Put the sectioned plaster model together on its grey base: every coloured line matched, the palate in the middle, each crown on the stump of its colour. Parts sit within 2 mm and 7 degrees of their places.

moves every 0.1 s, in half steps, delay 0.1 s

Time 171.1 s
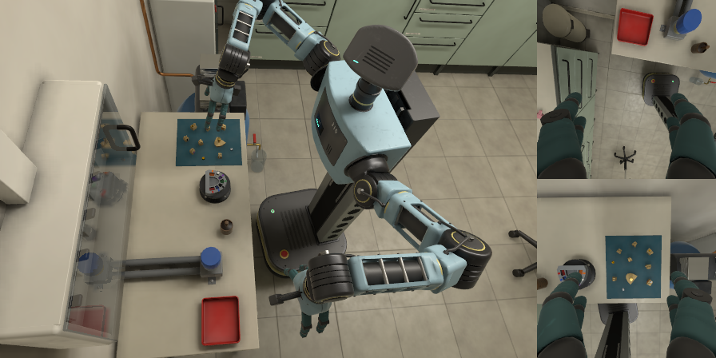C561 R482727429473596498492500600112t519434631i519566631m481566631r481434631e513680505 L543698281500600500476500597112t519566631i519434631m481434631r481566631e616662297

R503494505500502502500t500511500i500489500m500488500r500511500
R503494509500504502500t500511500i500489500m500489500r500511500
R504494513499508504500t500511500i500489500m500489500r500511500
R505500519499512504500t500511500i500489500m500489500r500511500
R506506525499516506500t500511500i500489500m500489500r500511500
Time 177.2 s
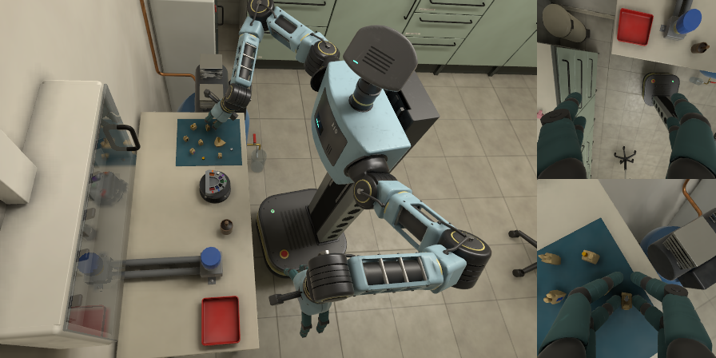C561 R479775455459589519542500591007t519489631i519513631m481515631r481485631e518699514 L543698281500600500476500597112t519566631i519434631m481434631r481566631e616662297

Rt500505500i500496500
Ri500496500
Ri500496500
Rt500501500i500497500m500499500r500501500
Rt500504498i500495498m500494498r500506498
hold
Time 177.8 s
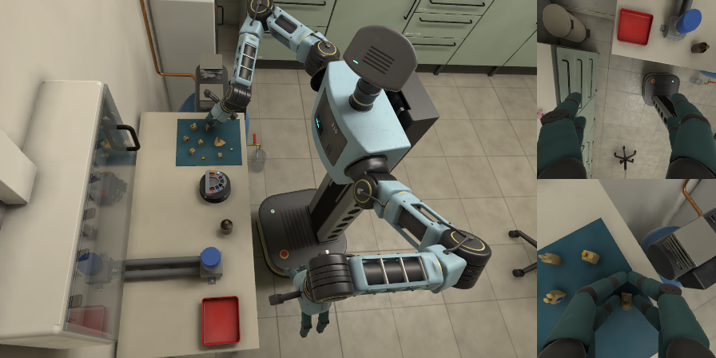C561 R479775455459589519542500591000t519494631i519508632m481516631r481484631e518699514 L543698281500600500476500597112t519566631i519434631m481434631r481566631e616662297

Rr500506498
Ri500495498
hold
R502498500
R502490500
R502480500500502500500i500496498
R503464494500510500500t500503499
R504450486500522500500e481478479
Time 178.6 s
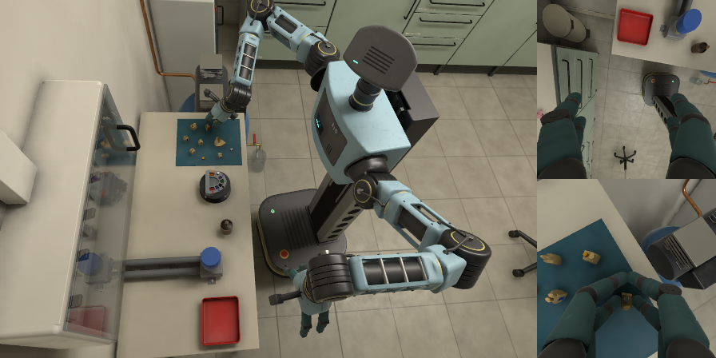C561 R479774455459589520542500591000t519495631i519508631m481514631r481486631e518699515 L543698281500600500476500597112t519566631i519434631m481434631r481566631e616662297

R504444472500540500500e461472455
R504444460500556500500
R506452450500570500500t500502499
R507458446500576500500
R509464445500578500500i500496498
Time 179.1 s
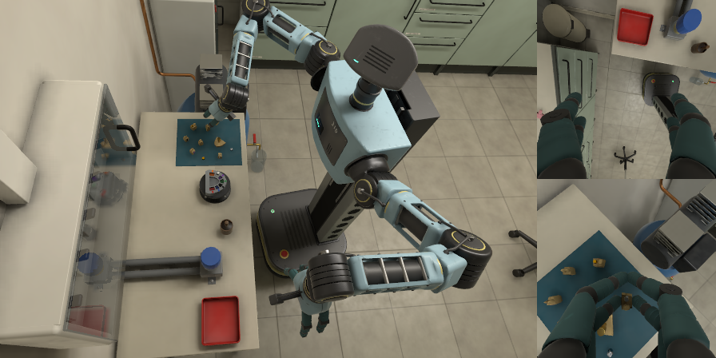C561 R479765450465589530565500576000t519495631i519508631m481514631r481486631e512695507 L543698281500600500476500597112t519566631i519434631m481434631r481566631e616662297

R509470445500580500500
R509474445500580500500e460490408
R509478443500580500500e468478412
R511480443500580500500e475468415
R512480441500580500500e481468418
